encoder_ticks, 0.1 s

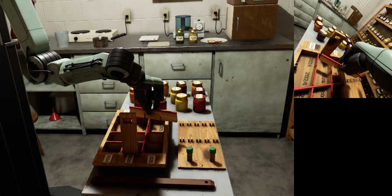R joints 7 15 89 46 -97 -80, 571 92 118, 6 13 -99, 16 98 14, 0, tips 19 48 149, 31 64 150, 8 66 149, -13 52 67. Torso joints 749. Base. Camera 952 -715 531, -40 83 -38, 91 42 -5
2133,2217,3066,2566,943,1137,0,19,48,149,31,64,150,8,66,149,-13,52,67,749,0,0,2048

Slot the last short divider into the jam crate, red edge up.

2123,2219,3068,2558,880,1077,0,24,73,138,28,51,145,7,55,144,-13,52,67,749,0,0,2048
